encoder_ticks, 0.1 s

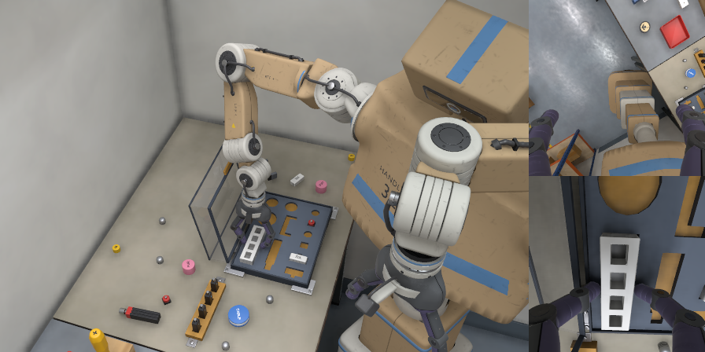R joints 50 83 -113 119 -23 -28 -15, 159 -426 36, 10 7 -99, -52 85 1, 37, tips 0 -26 146, 0 27 146. L joints 160 -8 -146 71 -62 84 -118, 378 143 581, 2 0 -100, 0 -100 0, 126, tips 0 75 146, 0 -74 147. Torso joints 627. Base. Camera 766 337 1275, -46 -53 -71, -75 66 -1
2613,2996,763,3400,1783,1731,1872,37,0,-26,146,0,27,146,3868,1958,383,2851,1345,3005,710,126,0,75,146,0,-74,147,627,0,0,2048

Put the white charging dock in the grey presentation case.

2614,2997,764,3401,1780,1732,1873,40,0,-28,146,0,28,146,3868,1958,383,2850,1346,3005,710,126,0,75,146,0,-74,147,627,0,0,2048
